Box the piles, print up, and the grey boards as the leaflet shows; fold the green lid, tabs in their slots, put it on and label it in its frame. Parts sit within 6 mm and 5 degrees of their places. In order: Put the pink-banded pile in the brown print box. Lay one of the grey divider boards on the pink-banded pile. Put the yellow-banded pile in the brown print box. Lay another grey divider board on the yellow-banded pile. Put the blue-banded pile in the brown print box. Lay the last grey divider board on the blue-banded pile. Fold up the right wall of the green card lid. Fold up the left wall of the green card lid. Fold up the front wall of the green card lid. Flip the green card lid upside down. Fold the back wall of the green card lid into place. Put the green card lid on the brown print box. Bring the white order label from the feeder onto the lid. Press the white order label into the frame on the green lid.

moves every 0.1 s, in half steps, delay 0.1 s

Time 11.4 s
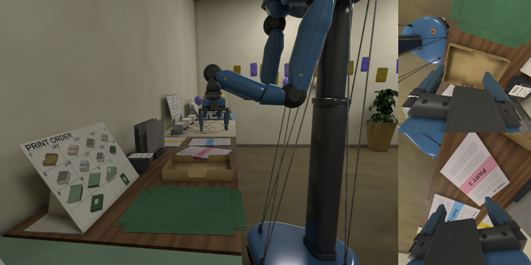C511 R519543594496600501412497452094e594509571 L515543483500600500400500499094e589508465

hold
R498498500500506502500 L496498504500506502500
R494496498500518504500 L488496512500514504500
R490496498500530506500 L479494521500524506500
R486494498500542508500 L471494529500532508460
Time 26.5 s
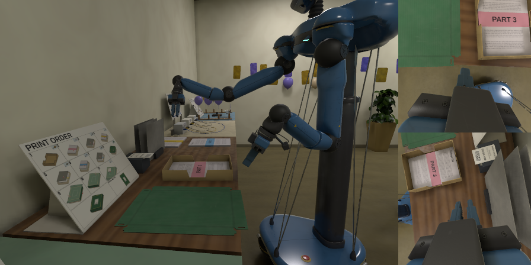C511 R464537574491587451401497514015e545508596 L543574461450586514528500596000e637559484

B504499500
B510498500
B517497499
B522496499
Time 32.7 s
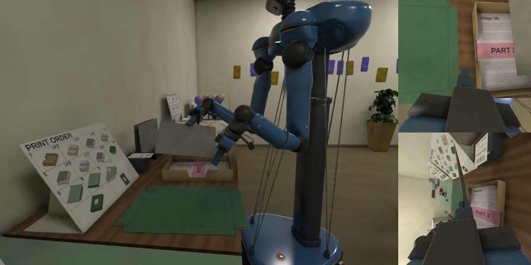C511 R485548540449542425485582556001e584559592 L512574466451586515529500596000e606559488

R561564460471514483500
R549552468478512487500
R535538477484508489500
R518520487492504494500
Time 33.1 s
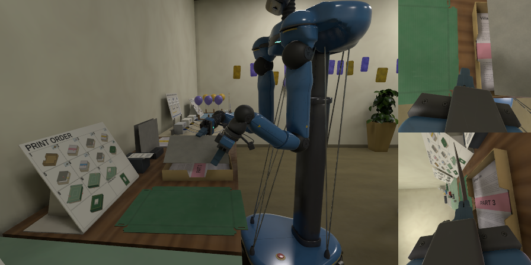C511 R497561532445533424501592540001e604559595 L512574466451586515529500596000e606559488

R506506496
hold
hold
R498518494498500500500
R498538488496502502500
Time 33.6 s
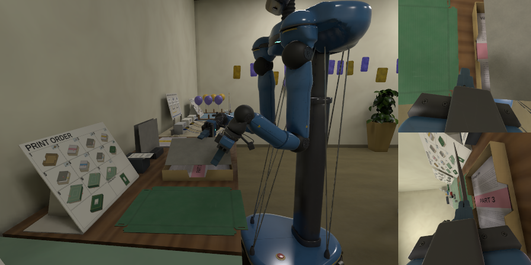C511 R499563531444533424503593538001e607559596 L512574466451586515529500596000e606559488

R497546484
R500546486
R500538488
R502532490
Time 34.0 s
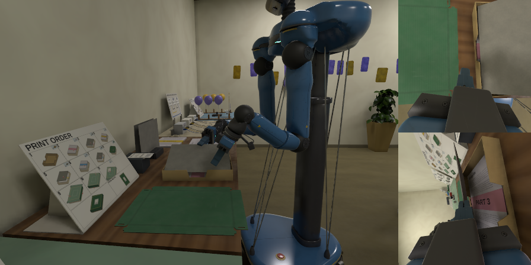C511 R498572528443531424502593536001e607559597 L512574466451586515529500596000e606559488

R502518494
R500506500500500500513
hold
hold
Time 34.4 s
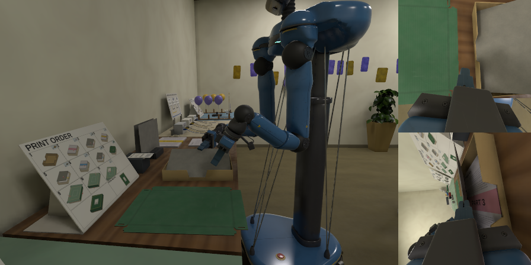C511 R498576527443531424502593536001e607559597 L512574466451586515529500596000e606559488

hold
hold
hold
R500502500502500500522
R502516502508500500500
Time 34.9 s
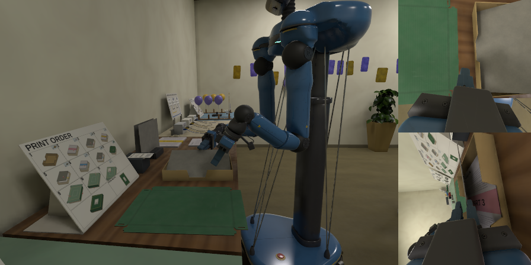C511 R498576527443531424502593536014e607559597 L512574466451586515529500596000e606559488

R502532504514498498500
R502542506518498497500
R500540510518500497500
R503526522512500498500
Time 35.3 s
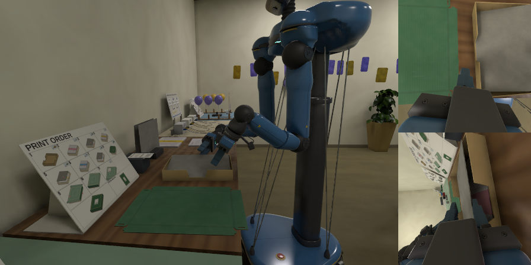C511 R498583528444539426503589545036e607559597 L512574466451586515529500596000e606559488

R503512534
R501504538502500500500
R503502534
R501500522
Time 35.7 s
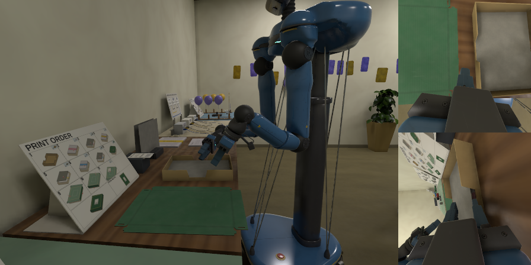C511 R499587534445543429504587550036e608559596 L512574466451586515529500596000e606559488

hold
hold
hold
R500474506 L489498520500498498500
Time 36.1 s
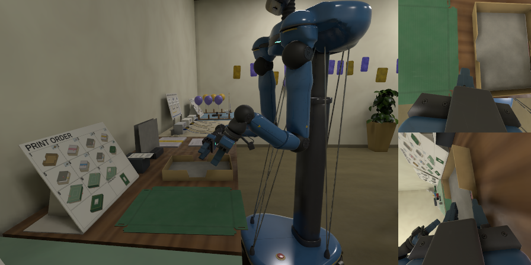C511 R499587537445543429504587550036e609559596 L512574466451586515529500596000e606559488

R499448516502500502500 L475498541500494496500
R489442540508500504500 L464496559500492496500
R476448565518500507500 L457496572500490494500
R463466585526500511500 L451496578500488494500
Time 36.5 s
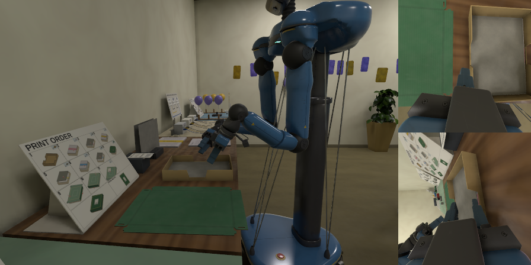C511 R498578541444545430503585552036e609559595 L508574474452587513525500597000e604560487

R453486596532500513464 L449496580500490496500
R450496602536500513500 L449496580500490498500
R452496604536500511500 L449494582500490498500
R452496606536500509500 L449494582500490500500
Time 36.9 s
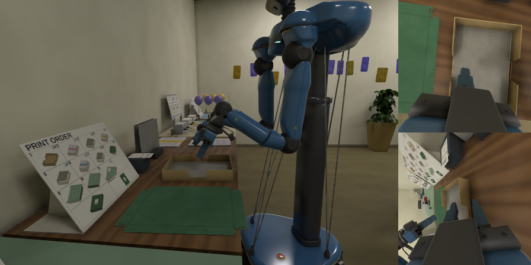C511 R489573561440555441496571570036e602560593 L497573492454589508517500599000e594559486

R452496606536502507500 L449494582500490502500
R452498606536502505500 L449494582500490502500
R452498606536502503500 L447494582498492504500
R452496606536502501500 L447494582498492506500
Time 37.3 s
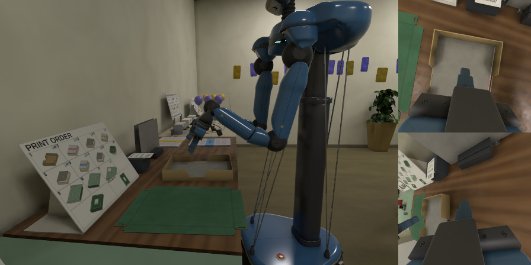C511 R479572585437565458493549587000e591559595 L486572510454589503508501600000e581558490

R454494606536502499500 L447494582500492506500
R456494606536502495500 L447492580502494508500
R456494604534502493500 L449492580502494508500
R456494602532502493500 L451494578500494508500
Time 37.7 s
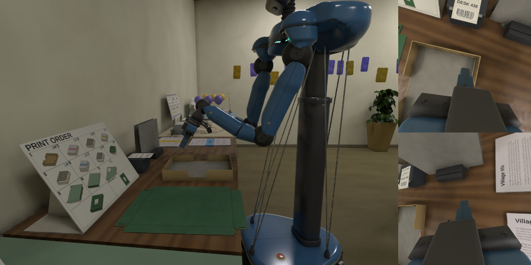C511 R469571608438575477494525597000e577557600 L474571528450586500502501600000e570554499

R459496597530504493500 L453494574500494510500
R467496579524504493500 L462494559502496508500
R478496557518502493500 L474496543502498506500
R489496528 L485496521
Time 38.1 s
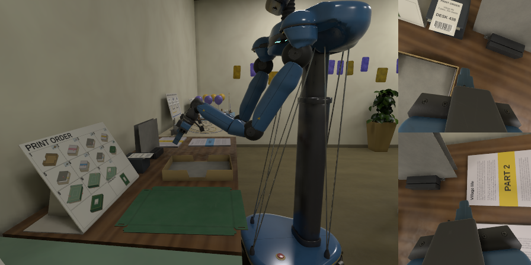C511 R461570629442581494497505600000e564553606 L464570544445583498498501600000e562548508

L496498506
R500498500502500500500
hold
hold
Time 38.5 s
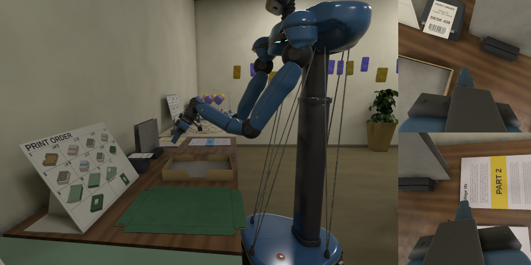C511 R460570633443582498497500600000e562551607 L462570547444583498497500600000e560547509

hold
B501497498
B505487493
B510474485
B514461478
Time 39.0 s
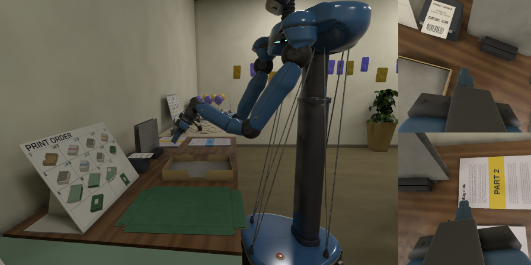C511 R460569635443582499498500600000e562551610 L462570550443582499498500600000e559547512

B517452473
B519446469
B520445468
B519448470
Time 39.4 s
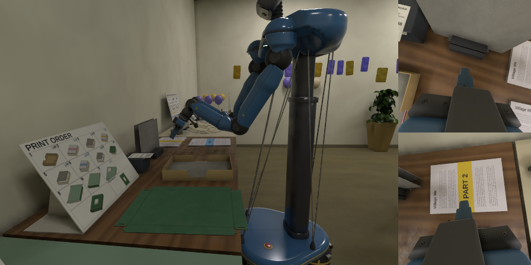C511 R460570669444583503506500600000e560551634 L455570583444583503506500600000e550547537

B516455474
B512465480
B508477487
B504491494
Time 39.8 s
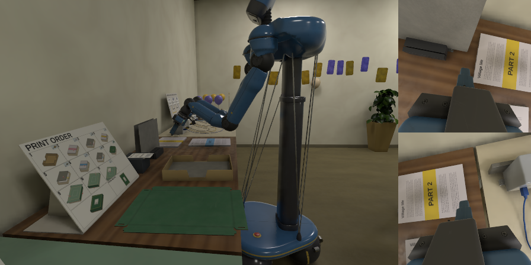C511 R463571701444583507514501599000e560551658 L452570617444583507514501599000e542547562

hold
hold
hold
hold
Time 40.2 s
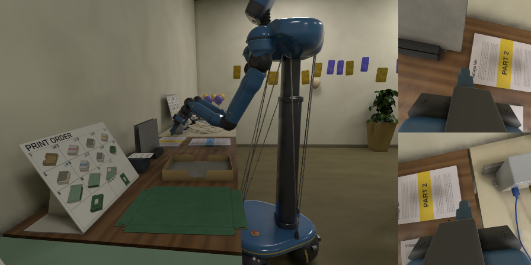C511 R464570704444582508515500599000e560551661 L452570619444583508515500599000e541547565

hold
hold
hold
hold
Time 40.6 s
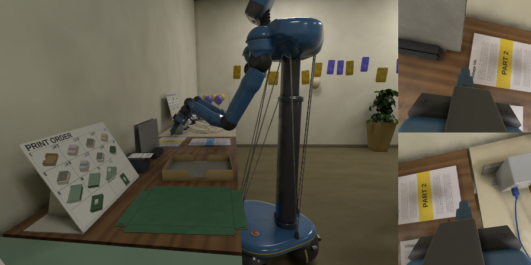C511 R464570705444582508515500599000e560551661 L451570620444583508515501599000e541547565

hold
hold
hold
hold
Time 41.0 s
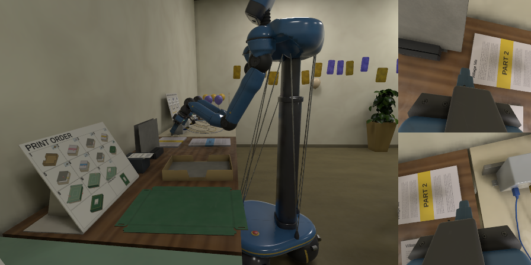C511 R464570704444582508515500599000e560551661 L451570620444583508515500599000e541547565

hold
hold
R482518503 L480520505
R460542507 L460542509
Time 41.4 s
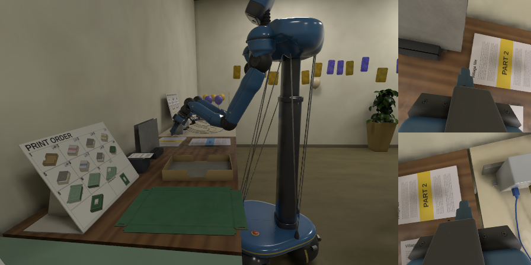C511 R464570704444582508515500599000e560551661 L451570620444583508515500599000e541547565

R440560510 L442560514
R432570510 L430568514
R436568508 L434568512
R448560506 L448562512
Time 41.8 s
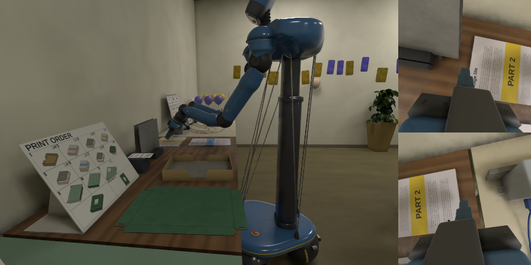C511 R452582707444583508515500599000e554548663 L440582623444583508515501599000e535542568

R470552501 L468552509
R488544498 L488544506
R496526490 L498526510
R497506484 L503508516
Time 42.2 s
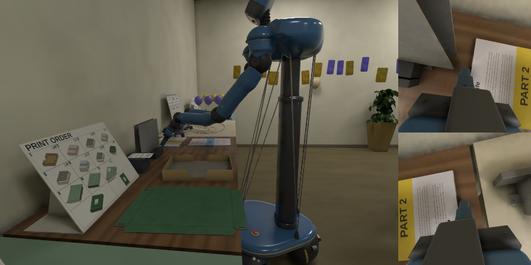C511 R445594707444583508515500599000e548544665 L432594625444583508515501599000e528536572

R499500482 L503498518
R499500484 L503498516
R498500486 L502498514
R498496486498500500500 L502494514
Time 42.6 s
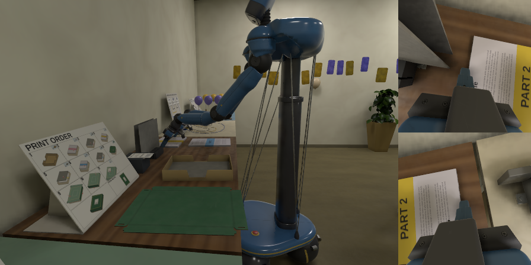C511 R444595705444582509515499599000e549545664 L432596627444583507515501599000e527534574

R498474486 L502472514
R500448486 L504444512
R506430486 L510424512
R517428485 L522424511
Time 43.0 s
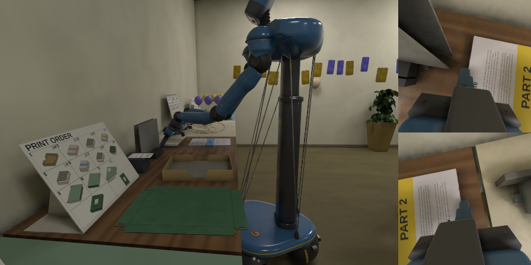C511 R444590705444582510516498599000e549545663 L432591627444583506514502599000e528535574

R549448482 L554444508
R583472473 L586468501
R601488458496500502500 L600484486504504502500
R602494442496502502500 L593490471506508502500
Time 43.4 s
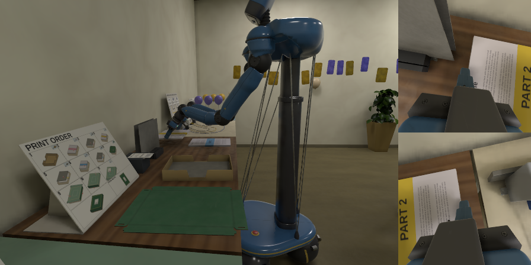C511 R455579703445583511516498599000e556550661 L443580626444583506514502599000e536542570

R591498419496508500500 L570494447506512500500
R574500395496512500500 L543496428504516500500
R558500384496514500500 L521498419504518500500
R546500382494514500500 L511496418504518500500
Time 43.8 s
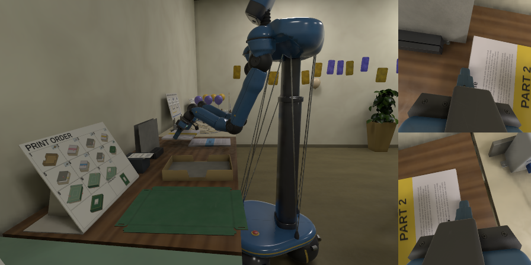C511 R475579689445582515523498597000e576558649 L457579612444582510521502598000e549553557

R535498401494510500500 L506494434504516500500
R527498423494508500500 L506496456504512500500
R512498454 L505496482504508500500
R501498478
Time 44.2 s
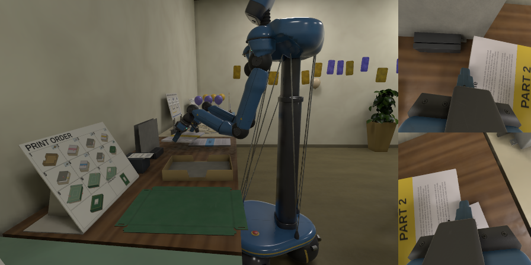C511 R483579670447582521533498594000e587559643 L458579595446583516531502595000e555556548

hold
hold
hold
R498496488
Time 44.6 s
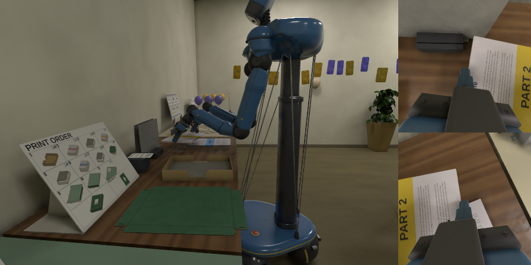C511 R484579668447582520534498594000e588560642 L458579594446583516532502595000e555556547

B498503500
B495508500
B491514500
B488520500
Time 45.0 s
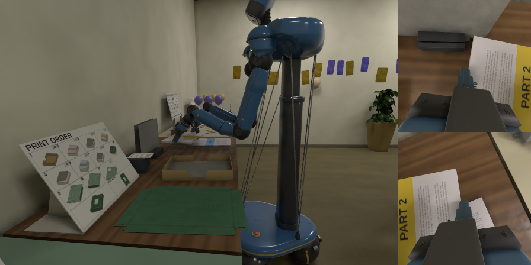C511 R485580666447583520534499594000e589560641 L459579592446583516532503595000e556556545

B484525500
B481530500
B478534501
B476538501
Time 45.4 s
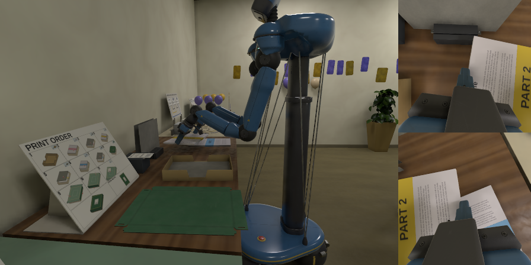C511 R490579653447583520534498594000e594560629 L464579579446583516532502595000e561556534

B474541500
B473544500
B471546500
B470547500
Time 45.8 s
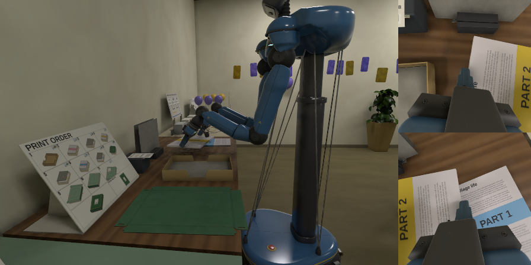C511 R499579633447583520534498594000e602560610 L473579559446583516532502595000e569556514

B470547501
B471547501
B471546500
B472545500
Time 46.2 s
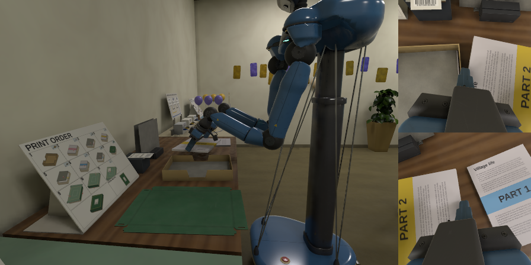C511 R509579610447583520533498594000e612560587 L483579536446583516532502595000e579556492

B473542501
B475539500
B478535500
B481531500
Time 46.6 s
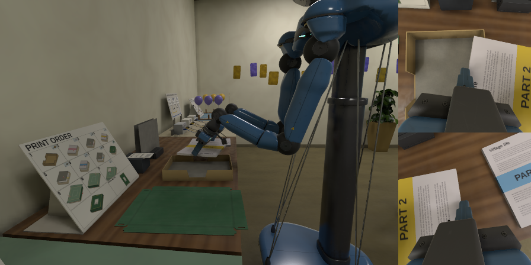C511 R518579590447583520533498594000e621560567 L492579516446583516532502595000e589556471

R496498490496498502500 B483526501
B487521500
B490516500
B494510500
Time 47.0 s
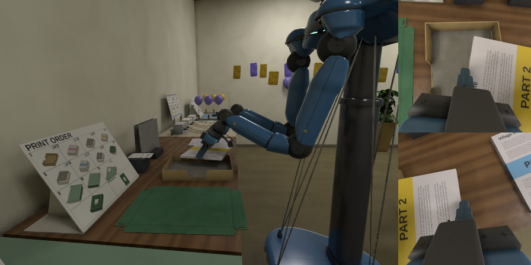C511 R523579578447582521534498594000e627560554 L497579504446582516531502595000e594556458

hold
hold
hold
hold
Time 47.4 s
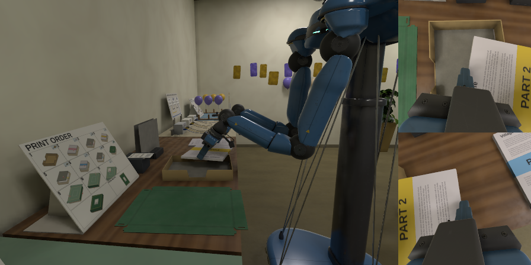C511 R523579577447583520533498594000e628560551 L498579503446583516531502595000e595556456

hold
hold
hold
R496496490
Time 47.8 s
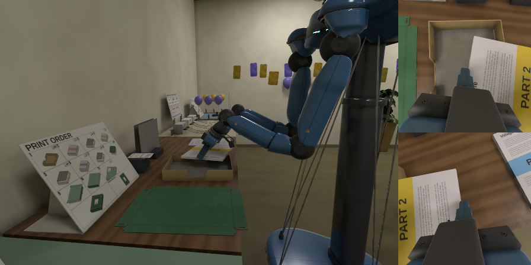C511 R523579576447582520533498594000e628560551 L498579502446583516531502595000e595556456

hold
hold
hold
hold
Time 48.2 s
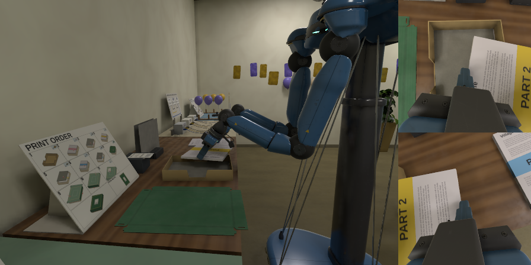C511 R523579577447583520533498594000e628560551 L498579503446583516531502595000e595556456

hold
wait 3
R499496460496508502500 L480496495506514500500
R504496430496522502500 L453496476506526500500
R505496406496530502500 L437496464506534500500
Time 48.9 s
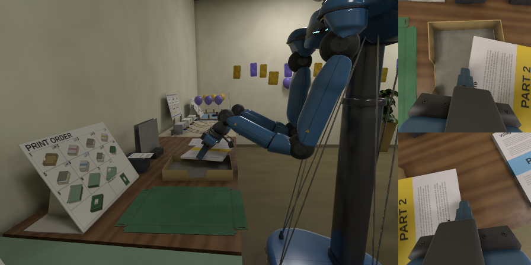C511 R523579575448583522536498593000e628560551 L496579501446583518535502594000e594556455

R502496392496534502500 L430498458504538498500
R500496384496534504500 L427496461504540498500
R498496384496534504500 L431496464506540500500
R496496390496532504500 L441498470506538500500
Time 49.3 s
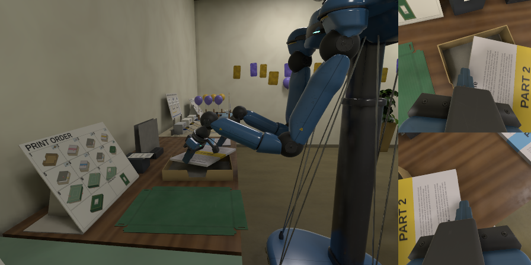C511 R525580554455582536559497581000e625559549 L479579491453583531557502582000e581552453

R495496402494528504500 L451500476504532498500
R494506430494518502500 L472510487504522498500
R495514462496508502500 L490518496504512498500
R506506492 L492512494
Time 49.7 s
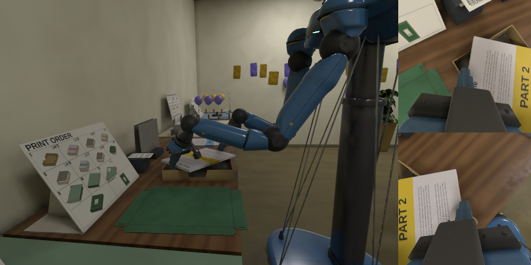C511 R525581536464582544575497566000e615558542 L467581484461582541574501568000e568546450

R514490507494494504500 L488494488502498498500
R504474510496482502500 L496472488502486500500
R484466503498472500500 L514464494500472498500
R456472496500460498500 L538474499500458496500
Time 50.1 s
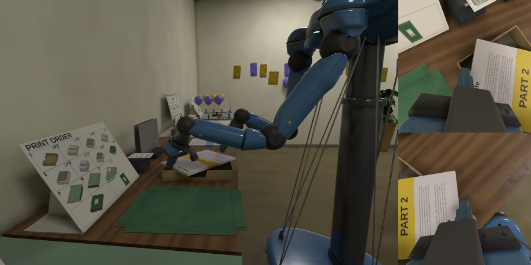C511 R526580536461582541572500570000e618558544 L465580482460582541572500570000e566545449

R432486494500448496500 L560488502500448496500
R416496493500436496500 L578496503500438496500
R408498491500428496500 L588498505500430496500
R404498491500426496500 L594500503500424496500
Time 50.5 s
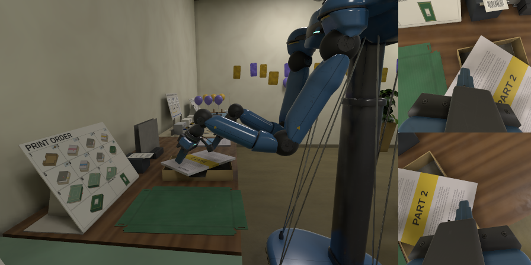C511 R513576535450584523540498592000e612557544 L477576482450583524541498591000e580552452

R406498491498424496500 L594502501498424494500
R410502489498424496500 L592504501498424494500
R414504491500426498500 L590504503500426494500
R426504493500432498500 L584504503500434496500
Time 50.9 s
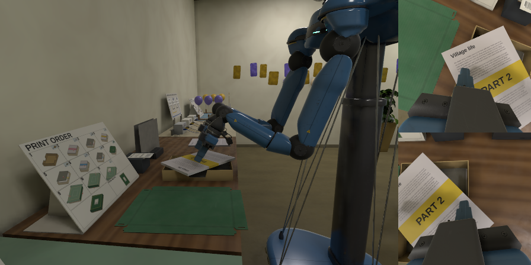C511 R492576534449585493484498599000e597553546 L498576482448585493484498599000e595556454

R438502492498442496500 L574506501498442496500
R452506492498454496500 L558510502498452496500
R464512493500464498500 L544514504500462496500
R484526493500478500500 L524526505500478496500
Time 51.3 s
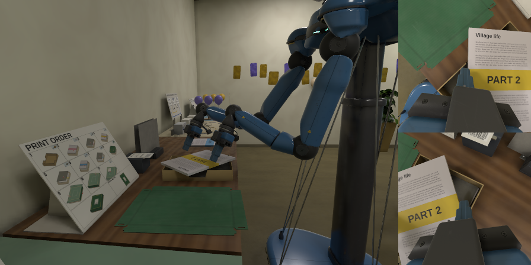C511 R478577532458586472443500582000e580543550 L513577482458586472443499582000e599557456

R500532490500490500500 L504534508500492498500
R510524488 L494524512
R511506486 L491506514
R513500486 L489498514
